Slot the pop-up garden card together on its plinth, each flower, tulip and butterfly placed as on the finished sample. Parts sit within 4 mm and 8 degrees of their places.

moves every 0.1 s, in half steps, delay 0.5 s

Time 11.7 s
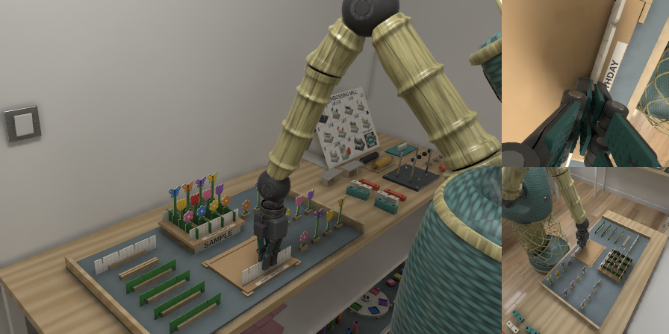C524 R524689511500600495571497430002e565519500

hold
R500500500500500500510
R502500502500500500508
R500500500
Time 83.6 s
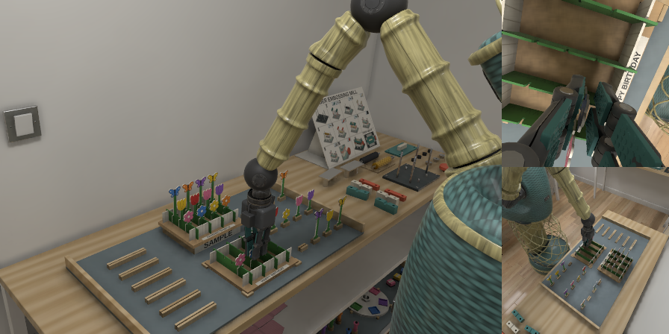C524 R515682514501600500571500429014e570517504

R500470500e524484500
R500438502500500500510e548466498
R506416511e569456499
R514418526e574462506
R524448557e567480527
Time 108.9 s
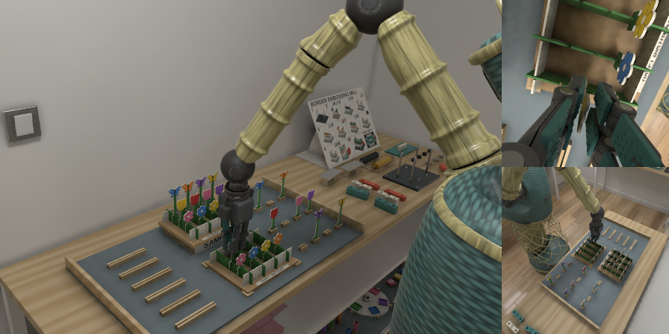C524 R500675510500600500571500429014e567518501

R500442500500500500510e540470499
R505418507e557460499
R513418520e563462504
R526446548e561478524
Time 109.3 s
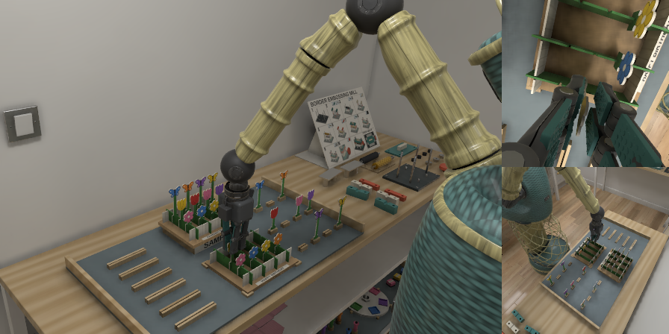C524 R500675510500600500571500429014e567518501

R541482574e552496544
R547500589e547504553
R548502591e547506551
R549500587e547508549
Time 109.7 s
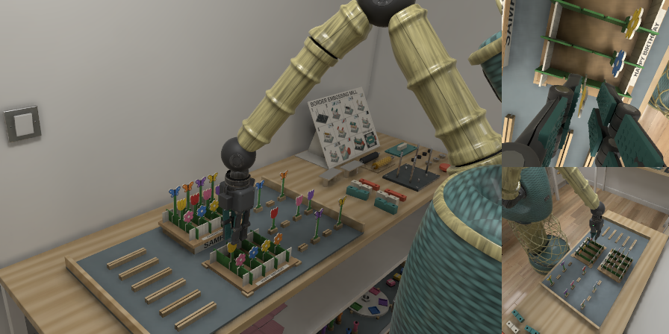C524 R501665511500600500571500429024e574513501

R549500587e548510547
R549502587e546512545
R547506588500498500500
R547514588
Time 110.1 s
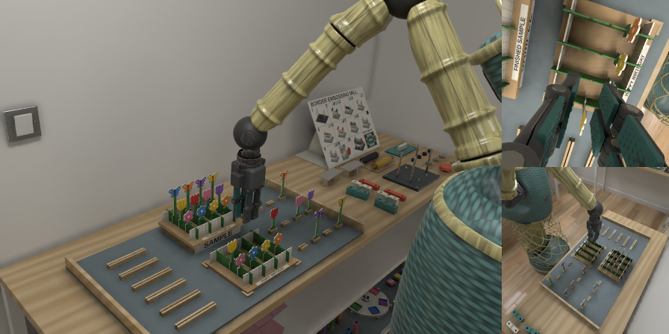C524 R508658525500600500571500429024e587510509

R546524584e530524544
R538538571e517528544
R527548552e502530538
R517550528e488526524
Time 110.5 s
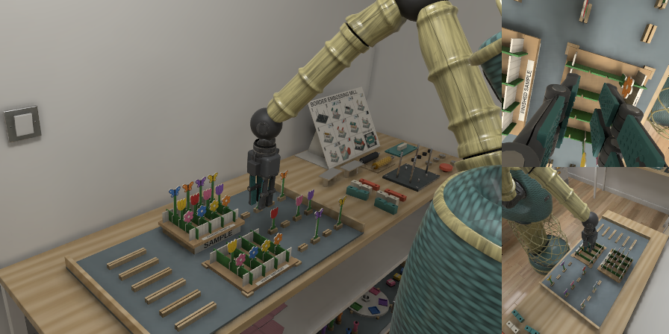C524 R519658544500600500571500429024e598513520

R506542509e482520513
R500522500e485510505
Re494502499
hold
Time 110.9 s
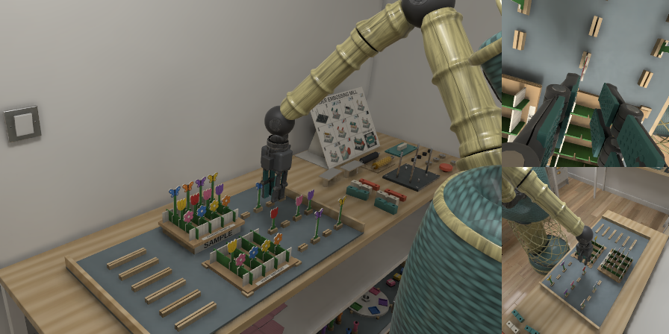C524 R528662560500600499571500430024e605518530

hold
R500520500
R500542500500500500490
R500546500
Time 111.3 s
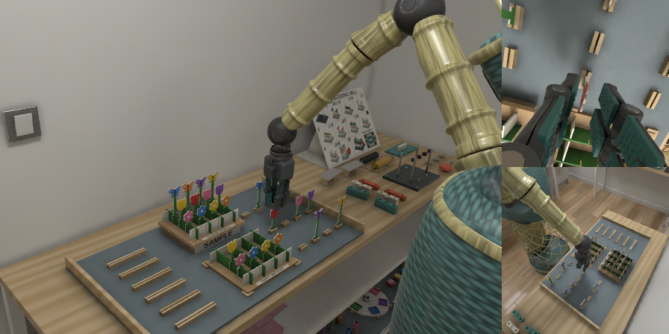C524 R531672566500600499571500430024e602523534

R500536500e484518513
R500518500e493510509
Re498504502
hold
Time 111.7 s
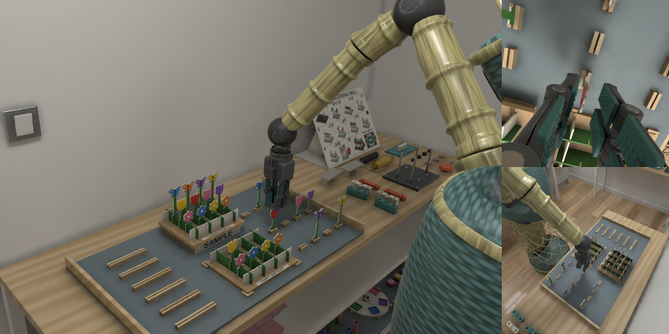C524 R531673566500600500571500430024e601523534

R500498498500500500486
hold
hold
hold
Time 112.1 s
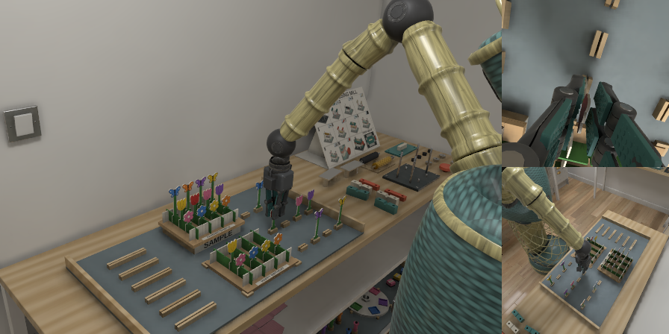C524 R531681566500600500571500430014e597527537

hold
hold
hold
R500472500
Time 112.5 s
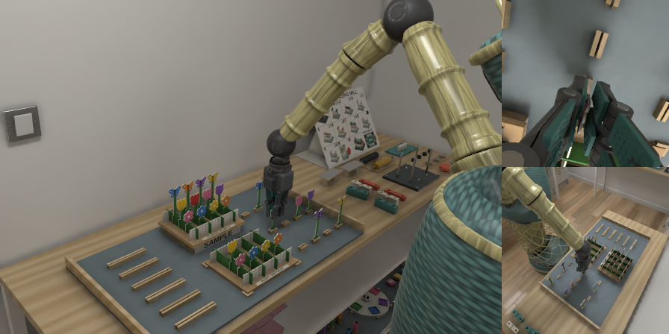C524 R531681566500600500571500430002e597527537

R497444494
R487428472e523458470
R477434447e510458460
R466454427e486464452
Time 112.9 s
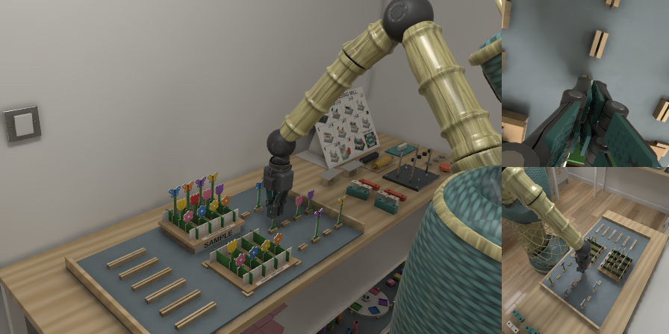C524 R531681566500600500571500430002e597527537

R457476414e467472451
R456490408e457478450
R456496406500502500500e456484453
R456498408
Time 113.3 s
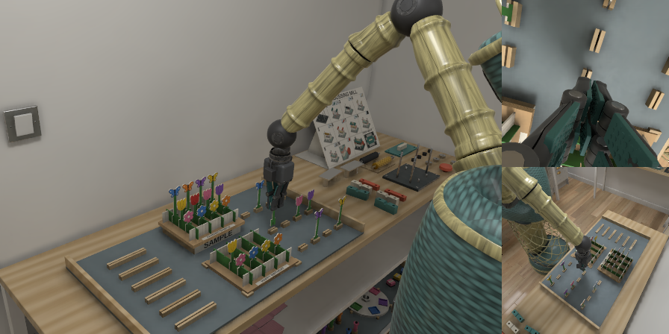C524 R530672564499600500571500430002e601522533

R458500408
R459502413
R465504425e464498465
R477514449
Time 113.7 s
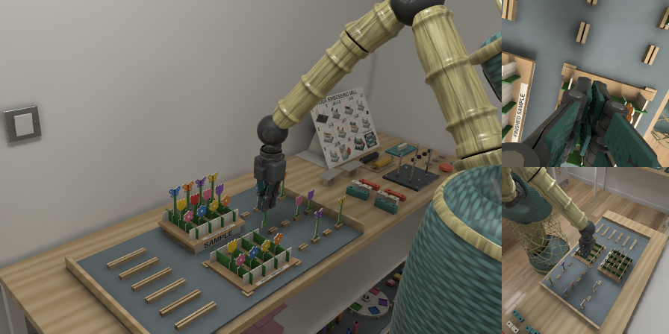C524 R522665546500600500571500430002e595515522

R488522474
R494516491
hold
hold
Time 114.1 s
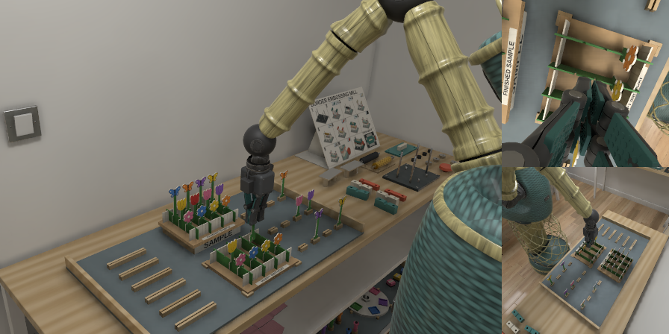C524 R513665527500600501571500429002e584512510

hold
hold
R500504500498500500500
R502508498
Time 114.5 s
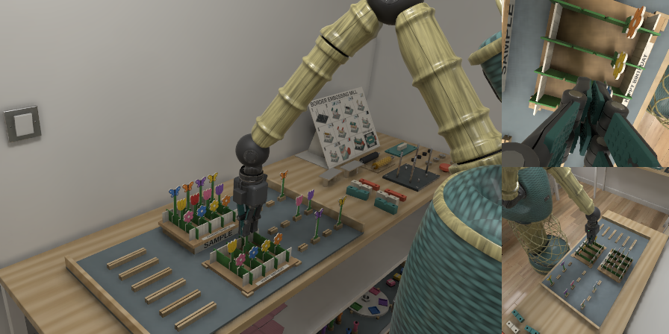C524 R509668520500600500571500429002e579513507

R502510498
R500510500500500502500
R500510500
R500510500
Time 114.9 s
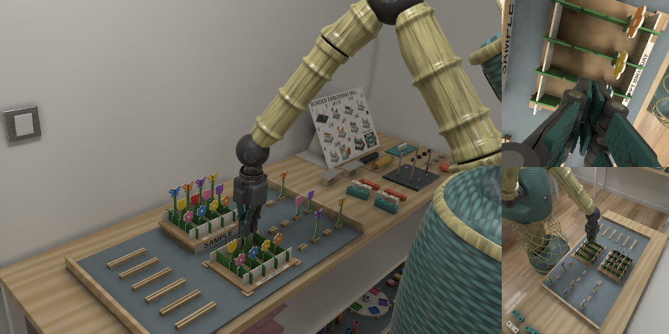C524 R509668520500600500571500429002e579513507

R500512500
R500512498
R500510498
R500510500
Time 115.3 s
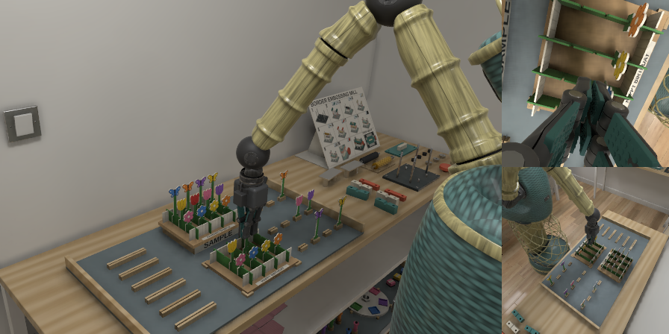C524 R509670519499600499571500429002e579514508

R500512500
R500510500
hold
hold
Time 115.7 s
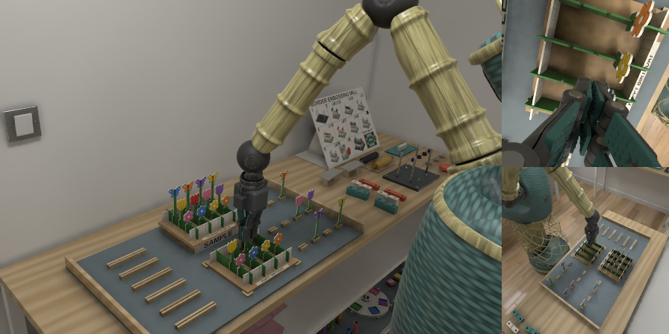C524 R509673519499600499571500429002e577516508

R500500500
R500502500500500500510
R500500500500500500508
hold
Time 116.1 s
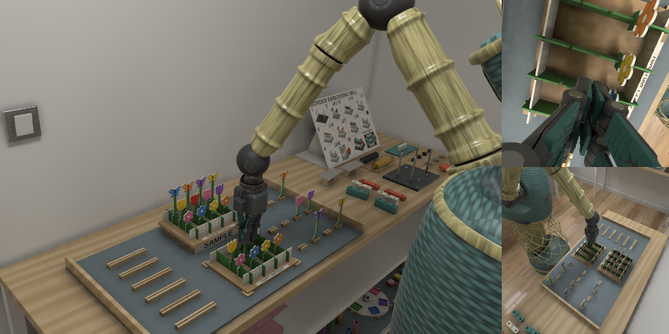C524 R509675519499600499571500429002e575517508

hold
R500500498
hold
hold
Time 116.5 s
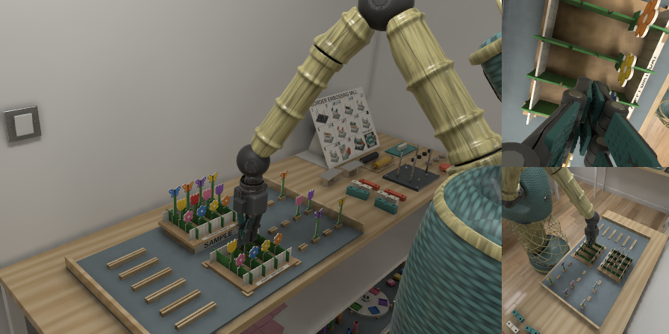C524 R509676520499600499571500429002e575517509

hold
hold
R500468500e524486500
R500436500500500500510e546470496
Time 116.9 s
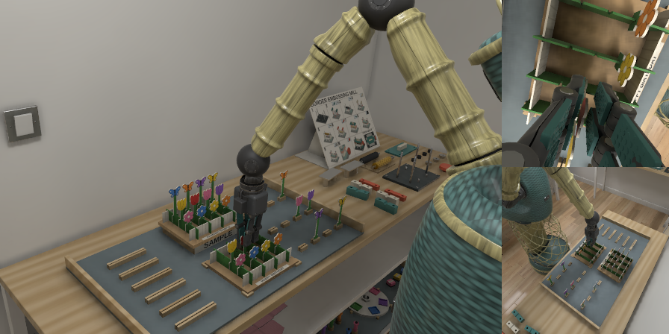C524 R509675520499600499571500429014e575517508

R508412509e564460493
R516408522e573462500
R531440552500500498500e568478521
R548478579e561498540
